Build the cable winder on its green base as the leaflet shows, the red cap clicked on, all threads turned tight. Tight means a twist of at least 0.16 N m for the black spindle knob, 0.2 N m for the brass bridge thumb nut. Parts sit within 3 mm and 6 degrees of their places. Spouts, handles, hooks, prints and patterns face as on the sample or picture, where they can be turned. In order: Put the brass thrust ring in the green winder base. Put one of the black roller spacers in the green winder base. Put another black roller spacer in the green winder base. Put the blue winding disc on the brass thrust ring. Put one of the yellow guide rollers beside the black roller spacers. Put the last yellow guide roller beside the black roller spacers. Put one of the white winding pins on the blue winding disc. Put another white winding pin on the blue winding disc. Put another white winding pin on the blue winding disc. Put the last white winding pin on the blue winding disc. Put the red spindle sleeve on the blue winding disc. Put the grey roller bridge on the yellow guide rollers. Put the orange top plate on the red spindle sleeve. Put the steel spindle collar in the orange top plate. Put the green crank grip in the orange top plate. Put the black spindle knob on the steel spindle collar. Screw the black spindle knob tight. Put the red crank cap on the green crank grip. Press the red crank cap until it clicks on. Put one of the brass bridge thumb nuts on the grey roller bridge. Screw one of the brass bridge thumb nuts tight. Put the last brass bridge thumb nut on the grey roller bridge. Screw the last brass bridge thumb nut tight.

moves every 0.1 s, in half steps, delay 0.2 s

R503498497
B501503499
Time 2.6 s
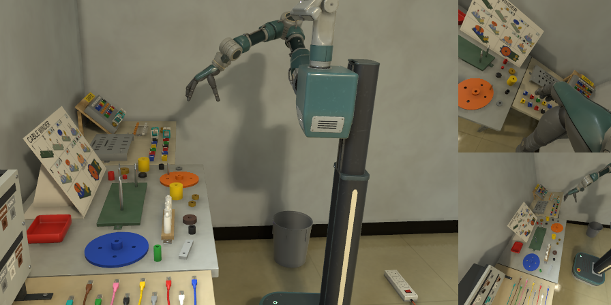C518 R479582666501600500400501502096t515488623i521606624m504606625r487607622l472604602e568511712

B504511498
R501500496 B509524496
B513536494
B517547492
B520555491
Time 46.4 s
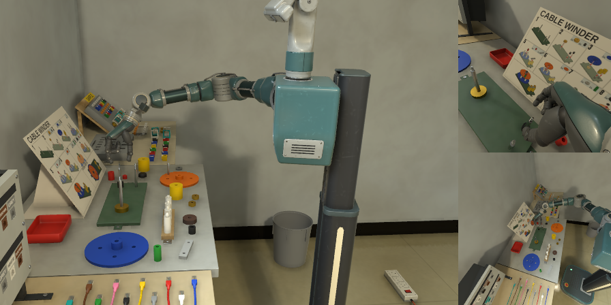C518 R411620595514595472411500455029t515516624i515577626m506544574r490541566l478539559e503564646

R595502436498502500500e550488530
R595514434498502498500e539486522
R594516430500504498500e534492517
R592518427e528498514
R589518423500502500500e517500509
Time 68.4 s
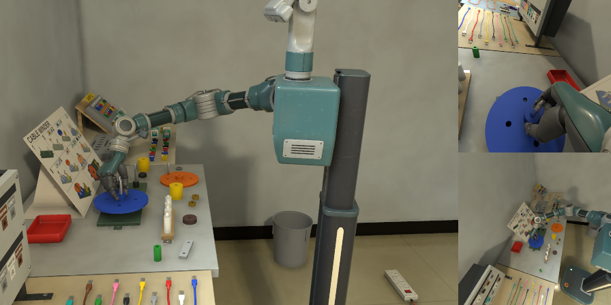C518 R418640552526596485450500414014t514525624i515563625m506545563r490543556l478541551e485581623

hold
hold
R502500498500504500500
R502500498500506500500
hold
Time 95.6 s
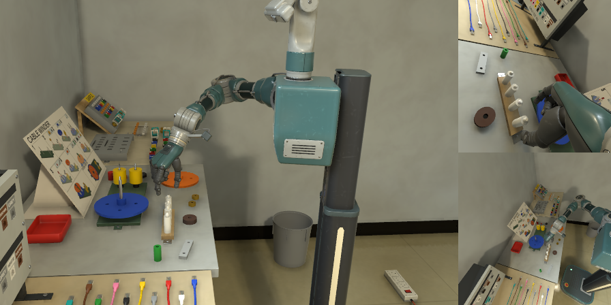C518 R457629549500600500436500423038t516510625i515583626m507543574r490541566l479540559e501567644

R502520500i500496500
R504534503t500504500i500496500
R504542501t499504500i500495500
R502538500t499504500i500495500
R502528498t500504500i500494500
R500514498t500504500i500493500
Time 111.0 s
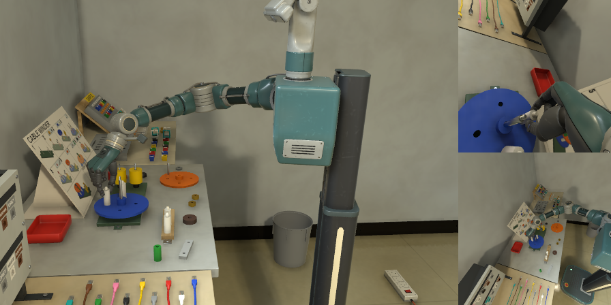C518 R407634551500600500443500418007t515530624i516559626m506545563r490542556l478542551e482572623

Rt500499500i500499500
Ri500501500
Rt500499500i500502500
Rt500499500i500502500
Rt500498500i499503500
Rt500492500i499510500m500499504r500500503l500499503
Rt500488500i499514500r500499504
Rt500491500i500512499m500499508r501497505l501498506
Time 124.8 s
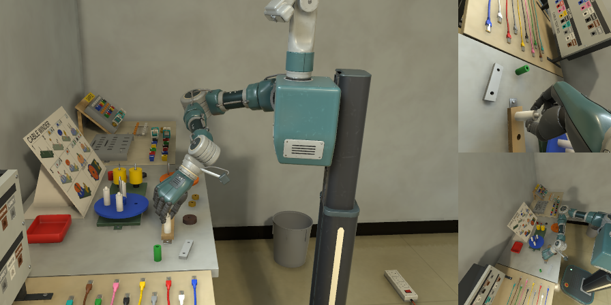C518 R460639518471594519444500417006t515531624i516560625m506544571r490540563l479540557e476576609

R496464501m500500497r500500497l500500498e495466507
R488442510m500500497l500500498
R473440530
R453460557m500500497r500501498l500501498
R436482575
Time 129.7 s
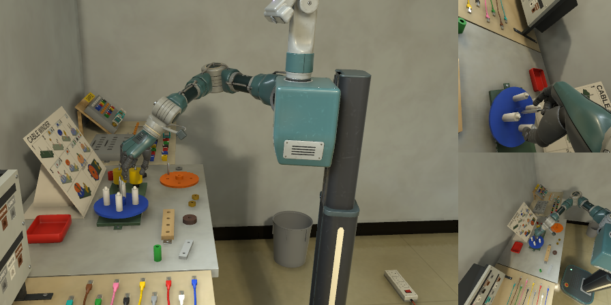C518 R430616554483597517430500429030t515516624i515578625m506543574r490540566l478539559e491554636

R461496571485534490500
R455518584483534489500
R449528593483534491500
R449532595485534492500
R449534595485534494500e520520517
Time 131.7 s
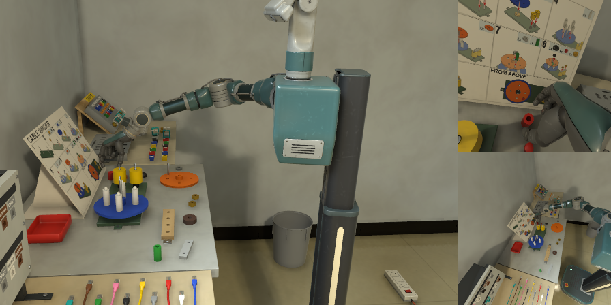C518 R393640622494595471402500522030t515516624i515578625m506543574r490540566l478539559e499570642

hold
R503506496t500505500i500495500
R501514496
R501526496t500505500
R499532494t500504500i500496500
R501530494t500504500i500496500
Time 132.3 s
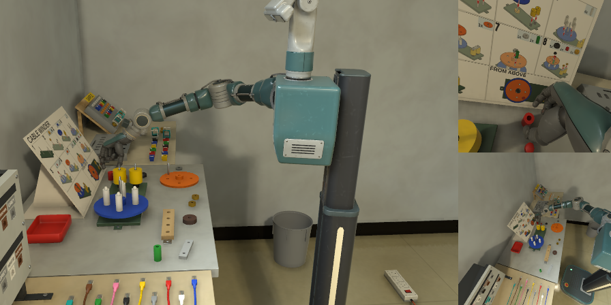C518 R392643622494595471402500522023t515520624i515573625m506543574r490540566l478539559e498572641

R503522496t500504500i500496500
R502510498t500504500i500496500
Rt500504500i500496500
Rt500504500i500496500
Rt500504500i500495500
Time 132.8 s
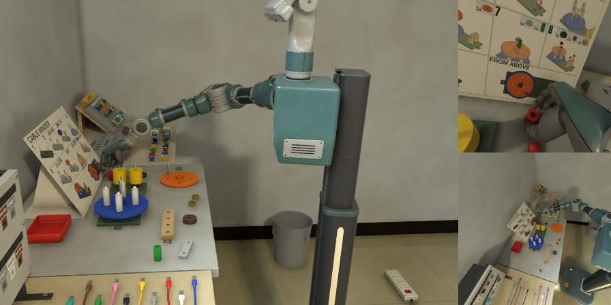C518 R392648622494595471402500522015t515526624i516568625m506543574r490540566l478539559e497575639

Rt500504500i500495500
Rt500504500i500495500
Rt500503499i500497499
Rt501508497i501493497m500500498r500500498l501500498
Rt501513496i501488496m500500497r500500497
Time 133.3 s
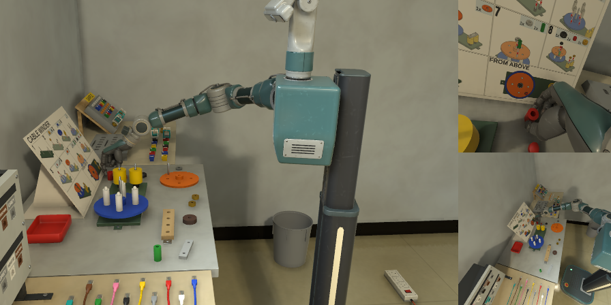C518 R392648622494595471402500522010t515529625i516564626m506543574r490540566l478539559e497575639

Rm500500497l501501497
Rm500500497r500500497
R503490496m500500497r500500497l501500498
R503478496502498500500m500500497r500500497l500500498
R503454496502492500500m500500497r500500497l500500498
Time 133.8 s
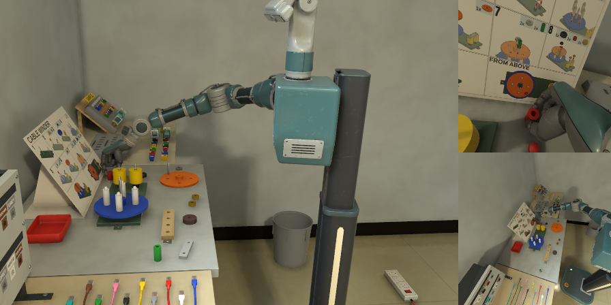C518 R392648622494595471402500522008t515530624i515563625m506544570r490540562l479540556e497575639

R503430492500482500500e503476509
R502418472500472500500m500500497r500501497l500501498e499476504
R504428436500466500500e490480496
R503446403500464500500m500500497l500501498e484486487
R503458389500464500500m500501498r500501498l500501498
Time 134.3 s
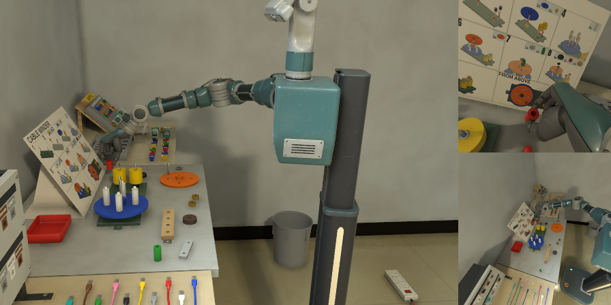C518 R392633617498596471400500505008t515530624i515563625m506544565r490541558l478541553e498569641

R508464386500466500500
R513464387500466500500
R523464388500464500500m500500499r499502499
R531464389500464500500e479492481
R541464393498464500500e484488485
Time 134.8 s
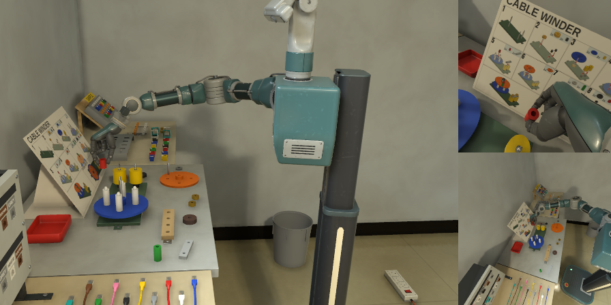C518 R395624590507596472403500475009t515530624i515563625m506545563r490542556l478542551e492567637

R552464399500464500500e487486490
R561464404500464500500e495492495
R567464407500464500500e495492495
R566466413498466500500e491490493
R563472419500470500500e489492490
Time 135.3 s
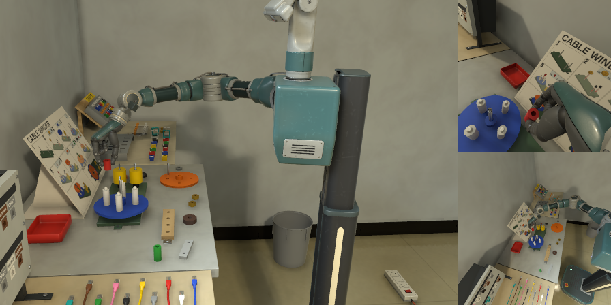C518 R408615565515596476416500446008t515530624i515563625m507545563r490543556l478542551e490564635

R550484437500474500500
R530500460500480500500
R515514482498488498500
hold
hold
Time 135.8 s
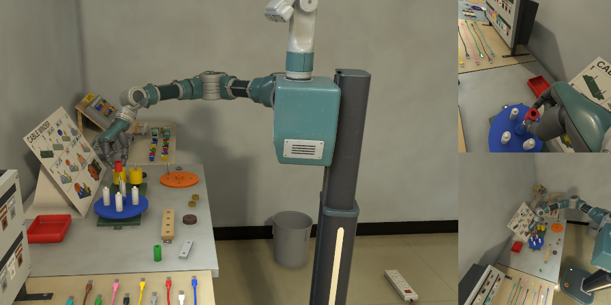C518 R418613552520596479428500430008t515530624i515563625m507545563r490543556l478542551e488564633

hold
hold
R502506498
R502514498
R504518499
R502516498
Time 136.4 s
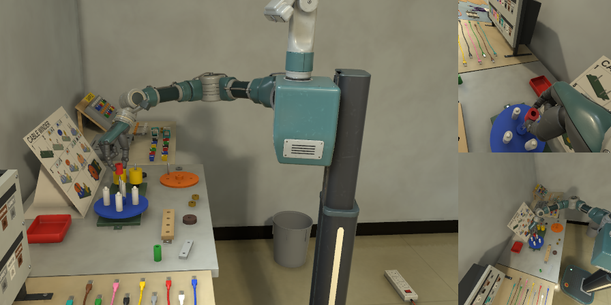C518 R419615552521595479428500430008t515530624i515563625m507545563r490543556l478542551e488565633

R502516498
R502516498
R502514498
R502510498
R503506496
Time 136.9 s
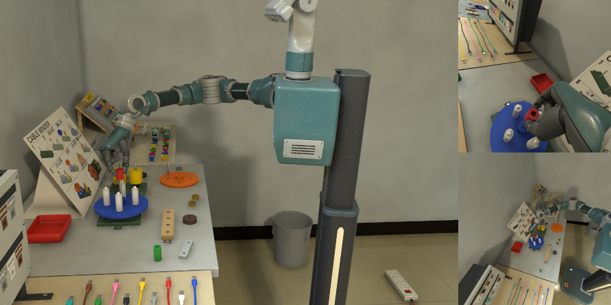C518 R419619553521595478428500430008t515530624i515563625m507545563r490543556l478542551e489567633

R503506496
hold
hold
hold
R502508498
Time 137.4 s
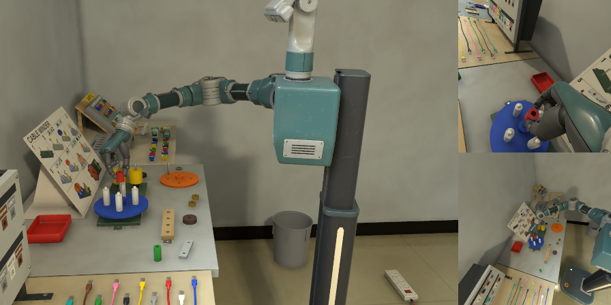C518 R419620552521595478428500430008t515530624i515563625m507545563r490543556l478542551e489568633

R502520498
R502538498
R500548498e499520494
R502554498e497522491
R502548498
R502536498
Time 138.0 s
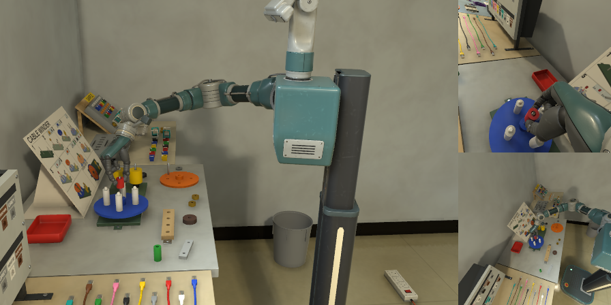C518 R419628553521595478428500430008t515530624i515563625m507545563r490543556l478542551e489572632

R503522496
R503508496
R502502498
hold
hold
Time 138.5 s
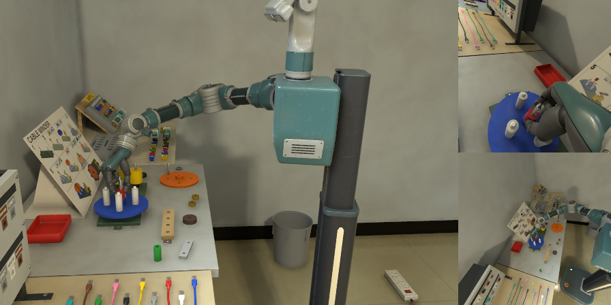C518 R419635552521595478428500430008t515530624i515563625m507545563r490543556l478542551e489574631

hold
Rt501506499i501494499
Rt499500500i500499500
Rt500499500i500501500
Rt500498500i500502500
Rt500498500i500502500
Rt500497500i500503500
Rt500494500i500506500m500499504r500498504l500499503
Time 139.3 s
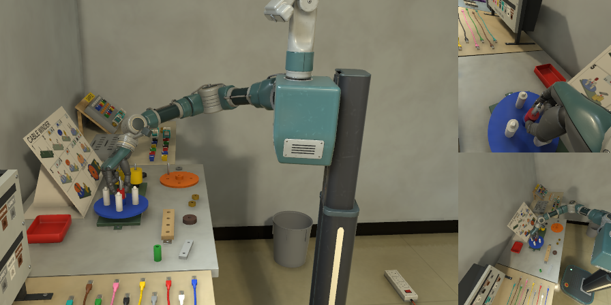C518 R419635553521595478428500430012t514528624i515565625m507545563r490543556l478542551e489575631

Rm500498507r500499504
Rt501496500i500504500m500499509r500498507l501498506
Rl500499503
Ri500501500m500501505r500500504l500500503
Rm500500502r500500502l500500502
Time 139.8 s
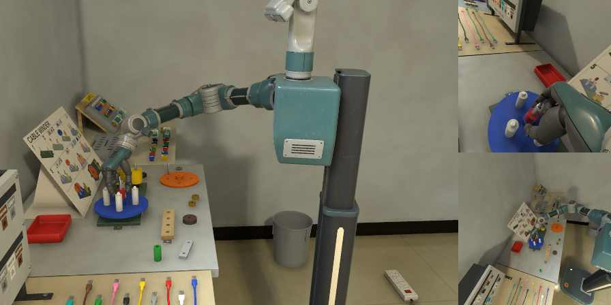C518 R419635553521595478428500430020t515522624i515572625m507543570r490541561l478540556e489575631

Rm500500502r500500502
hold
R502494498r500500502l501500501
R502482498
R503462496502506502500
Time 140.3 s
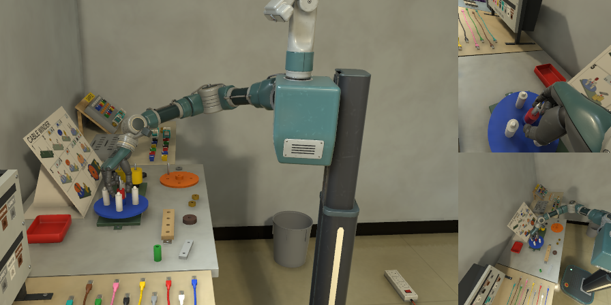C518 R419635553521595478428500430021t515521624i515572625m507543574r490541565l478540558e489574631

R503438494504514503500r500499500l500499501
R511434479505522505500
R527454456509528505500e493444503
R542484428509530505500e484460487
R548508410509530505500e472484469
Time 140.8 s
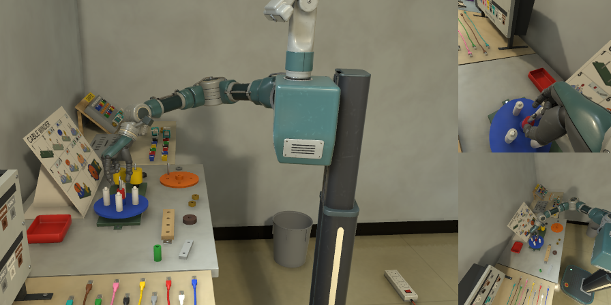C518 R421623549515597480420500441021t515521624i515572625m507543574r490540566l478539560e489565633

R553526403508530503500e466506458
R557530404508530503500e460522443
R561530408510530504500e459532435
R566528413510530504500e460534429
R571530418510530504500
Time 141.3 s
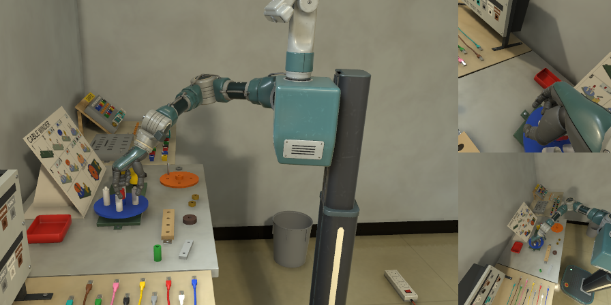C518 R434628527507599484407501463021t515521624i515572625m507543574r490540566l478539560e480566622

R578530425510532504500
R585530432510532502500
R590530439510530502500e475538401
R594530444510528500500
R595530448510528500500
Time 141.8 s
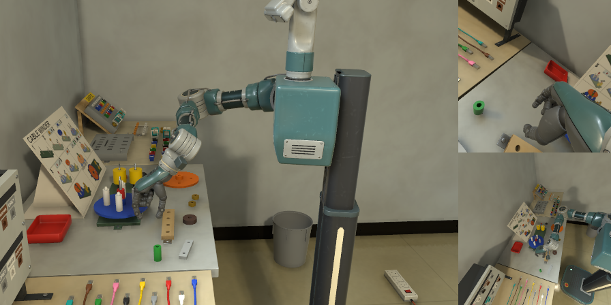C518 R453635510501600491401500488021t515521624i515572625m507543574r490540566l478539560e472576600

R592530454510528500500
R583530458510526500500
R561528469508522499500e518554426
R535528483506514499500e521550459
R513522494504508499500e515534484
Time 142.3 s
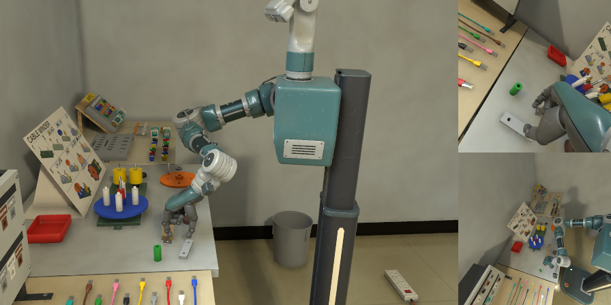C518 R473643499500600498401500511021t515521624i515572625m507543574r490540566l478539560e473589576

Re507516495
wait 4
R502500500
hold
R502500502
hold
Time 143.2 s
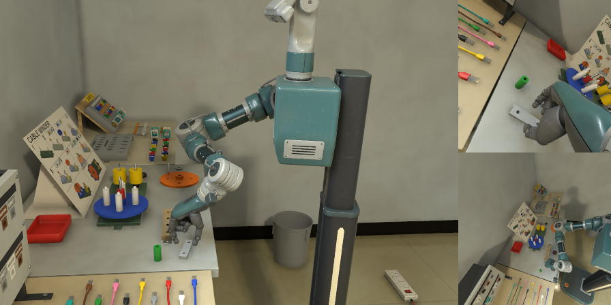C518 R475645499500600500401500514021t515521624i515572625m507543574r490540566l478539560e475594574

hold
R500500498
hold
R502502498t500503500i500497500
R502506500500498500500t500507499i500492499m500500498r500501498l501501498e507512505
R502510502t500501500i500499500m500501500r500501500l501500500e511520508
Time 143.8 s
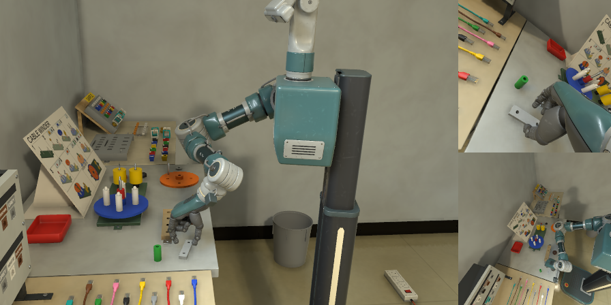C518 R475645499500600500401500514021t515521624i515572625m507543574r490540566l478539560e475594574

R500510502t500498500r500500501e513524510
R500510502r500500501e511522508
R500510500e511522506
R502510500e511520506
R502510500e514520504
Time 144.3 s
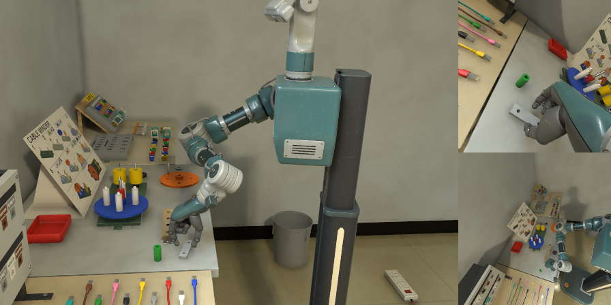C518 R475648499500600500401500513020t515522624i515571625m507544574r490540566l479539560e478599576

R502510500e512516504
R502508500e506510503
R502506498e502504500
R502506498
R502506498
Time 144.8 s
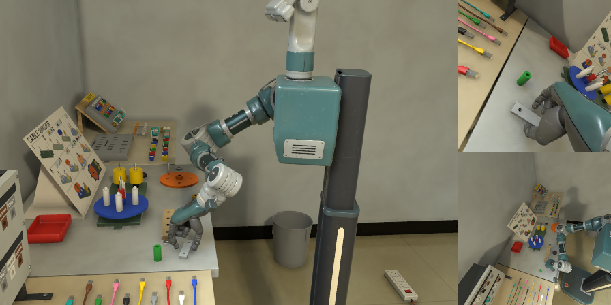C518 R475650499500600500401500514020t515522624i515571625m507544574r490540566l479539560e480603577

R502500498
Ri500501500
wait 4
R502498500t500503500i500497500
Rt500504500i500495500
hold
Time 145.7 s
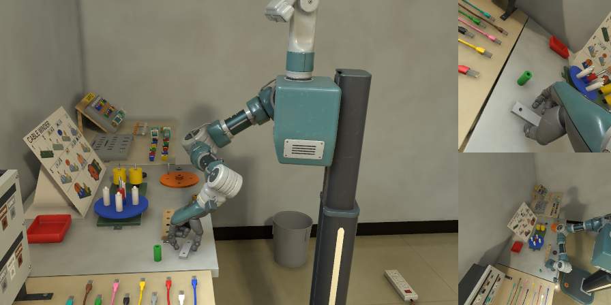C518 R475650499500600500401500514020t515523624i515571625m507544574r490540566l479539560e480603577

R502500500t500504500i500495500
Ri500495500
Rt500503500i500495500
Rt499503500i500495500
Rt499504500i500497500
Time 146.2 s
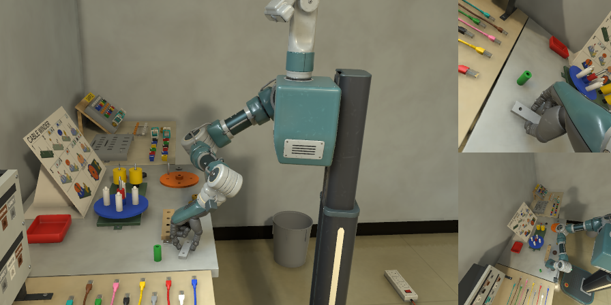C518 R475650500500600500401500514011t515528624i515563626m507544574r490540566l479539560e480603577

Rt500504499i501495498
Rt502510497i502489496m500499497r500500497l500500498
Rt502515495i503484494m500500497l501500497
Ri502486495m500500497r500500497
Rt501515496i502486495m500500497r500500497l501501497
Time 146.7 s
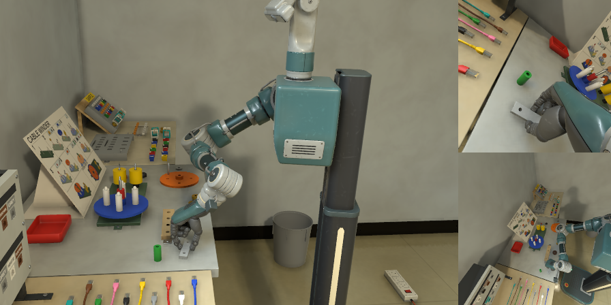C518 R475650500500600500401500514008t515529624i516561625m507544572r490540564l479539558e480603577

R502496498i502485495m500500497r500500497
R502490498m500500497l500500498
R502482498m500500497r500500497l500500498
R502474500
R496468514500504502500m500500497r500501497l500501498
